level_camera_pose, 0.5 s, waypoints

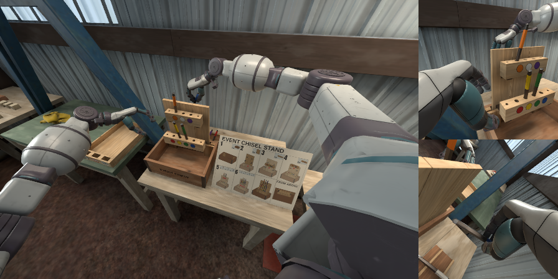R -86 425 805, -8 96 27, -98 -12 14, 8, tips 22 43 153, 29 71 154, 6 71 154. L -337 476 601, 63 77 5, -37 36 -86, 69, tips 21 -13 153, 30 -102 154, 6 -103 154. Base. Head -32 44. Camera 735, 0 69 72, 100 0 0
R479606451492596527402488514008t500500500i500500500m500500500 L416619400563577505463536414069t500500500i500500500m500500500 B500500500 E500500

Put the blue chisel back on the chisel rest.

R477655455494600507404493526000t500509497i500494499m500498499 Lm500499500
